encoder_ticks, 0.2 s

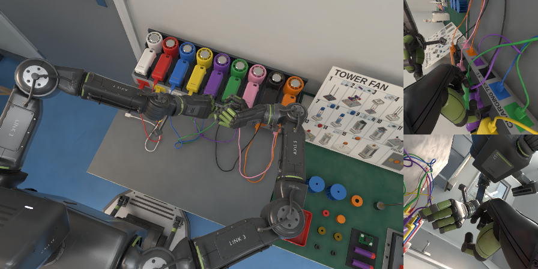R joints 82 53 -87 63 -5 94 -4, 519 -210 222, 39 92 -3, -92 39 0, 10, tips 17 29 106, 18 65 108, 6 44 74, -10 40 66, -21 39 59. L joints 105 3 -116 88 44 -28 12, 555 -154 116, 76 -2 -65, 9 99 7, 15, tips 17 -25 107, 17 -69 108, 6 -43 73, -10 -40 63, -22 -39 56. Torso joints 344. Base. Camera 174 -274 951, 30 10 -95, 34 -94 1
2979,2647,1063,2762,1990,3115,1998,10,17,29,106,18,65,108,6,44,74,-10,40,66,-21,39,59,3245,2078,727,3052,2554,1724,2181,15,17,-25,107,17,-69,108,6,-43,73,-10,-40,63,-22,-39,56,344,0,0,2048

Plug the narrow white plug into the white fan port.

2990,2653,1057,2797,1977,3093,2022,9,17,30,106,18,64,107,6,43,74,-10,41,65,-21,39,59,3276,2135,756,3158,2551,1664,2220,11,17,-29,106,17,-65,107,6,-43,73,-10,-40,65,-21,-39,59,343,0,0,2048
